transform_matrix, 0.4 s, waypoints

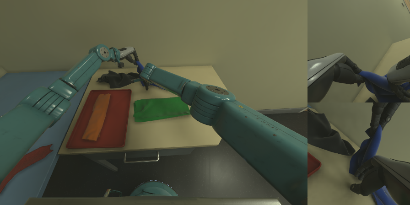R 682 42 819, 7 5 -100, 100 0 7, 22, tips 15 29 125, 21 66 126, 4 66 125. L 751 100 940, 30 -36 -88, -79 43 -44, 0, tips 14 -44 125, 23 -50 126, 5 -50 127. Base. Head 0 52. Camera 162 0 1310, 62 0 -78, 0 -100 0
right matrix: -0.004 0.998 0.067 0.682 0.999 0.001 0.047 0.042 0.047 0.067 -0.997 0.819; gripper: 0.022; thumb: 0.015 0.029 0.125; index: 0.021 0.066 0.126; middle: 0.004 0.066 0.125
left matrix: -0.541 -0.787 0.297 0.751 -0.826 0.431 -0.363 0.100 0.157 -0.442 -0.883 0.940; gripper: 0.000; thumb: 0.014 -0.044 0.125; index: 0.023 -0.050 0.126; middle: 0.005 -0.050 0.127
base: 0.000 0.000 0.000
head: 0.001 0.900

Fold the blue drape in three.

right matrix: -0.002 1.000 0.012 0.679 0.999 0.001 0.055 0.034 0.055 0.012 -0.998 0.823
left matrix: -0.564 -0.768 0.305 0.763 -0.812 0.447 -0.375 0.110 0.152 -0.459 -0.875 0.923; thumb: 0.018 -0.073 0.112; index: 0.019 -0.032 0.117; middle: 0.005 -0.037 0.120
head: 0.001 0.899
